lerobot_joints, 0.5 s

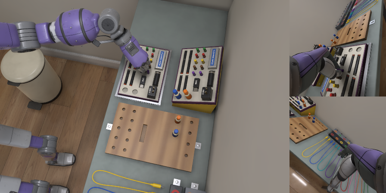R joints 24 33 -12 144 21 -103 33, 362 -192 129, -10 0 -99, 99 0 -10, 96, tips 15 -12 123, 21 106 124, 4 106 125, -13 107 122. L joints 32 32 9 86 62 -67 -68, 514 353 26, 26 8 -96, -65 75 -11, 0, tips 15 -38 124, 16 -58 126, 7 -44 67, -10 -41 60. Torso joints 449. Base. Camera 572 -119 914, -4 37 -93, 100 7 -2
{"right_j1.pos": 24.2, "right_j2.pos": 32.6, "right_j3.pos": -11.7, "right_j4.pos": 143.9, "right_j5.pos": 20.9, "right_j6.pos": -103.4, "right_j7.pos": 33.3, "right_grip.pos": 100, "right_thumb_x.pos": 14.9, "right_thumb_y.pos": -12.0, "right_thumb_z.pos": 123.1, "right_index_x.pos": 21.1, "right_index_y.pos": 105.6, "right_index_z.pos": 124.2, "right_middle_x.pos": 3.9, "right_middle_y.pos": 106.3, "right_middle_z.pos": 125.3, "right_ring_x.pos": -12.5, "right_ring_y.pos": 106.7, "right_ring_z.pos": 121.6, "left_j1.pos": 32.0, "left_j2.pos": 31.7, "left_j3.pos": 9.3, "left_j4.pos": 86.2, "left_j5.pos": 61.7, "left_j6.pos": -66.6, "left_j7.pos": -67.7, "left_grip.pos": 0, "left_thumb_x.pos": 15.5, "left_thumb_y.pos": -38.1, "left_thumb_z.pos": 124.3, "left_index_x.pos": 15.7, "left_index_y.pos": -58.1, "left_index_z.pos": 126.1, "left_middle_x.pos": 6.5, "left_middle_y.pos": -44.2, "left_middle_z.pos": 67.2, "left_ring_x.pos": -9.9, "left_ring_y.pos": -41.4, "left_ring_z.pos": 59.6, "t1.pos": 448.8, "forward.pos": 0.0, "left.pos": 0.0, "turn_left.pos": 0.0}

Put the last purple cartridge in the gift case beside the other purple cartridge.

{"right_j1.pos": 24.2, "right_j2.pos": 32.6, "right_j3.pos": -11.7, "right_j4.pos": 143.9, "right_j5.pos": 20.9, "right_j6.pos": -103.4, "right_j7.pos": 33.3, "right_grip.pos": 100, "right_thumb_x.pos": 14.9, "right_thumb_y.pos": -12.0, "right_thumb_z.pos": 123.1, "right_index_x.pos": 21.1, "right_index_y.pos": 105.6, "right_index_z.pos": 124.3, "right_middle_x.pos": 3.9, "right_middle_y.pos": 106.3, "right_middle_z.pos": 125.3, "right_ring_x.pos": -12.6, "right_ring_y.pos": 106.7, "right_ring_z.pos": 121.6, "left_j1.pos": 25.0, "left_j2.pos": 28.6, "left_j3.pos": 10.9, "left_j4.pos": 94.2, "left_j5.pos": 55.3, "left_j6.pos": -58.4, "left_j7.pos": -71.3, "left_grip.pos": 0, "left_thumb_x.pos": 16.2, "left_thumb_y.pos": -43.2, "left_thumb_z.pos": 122.7, "left_index_x.pos": 16.1, "left_index_y.pos": -52.5, "left_index_z.pos": 124.6, "left_middle_x.pos": 6.5, "left_middle_y.pos": -44.2, "left_middle_z.pos": 66.6, "left_ring_x.pos": -9.9, "left_ring_y.pos": -41.3, "left_ring_z.pos": 59.7, "t1.pos": 448.8, "forward.pos": 0.0, "left.pos": 0.0, "turn_left.pos": 0.0}
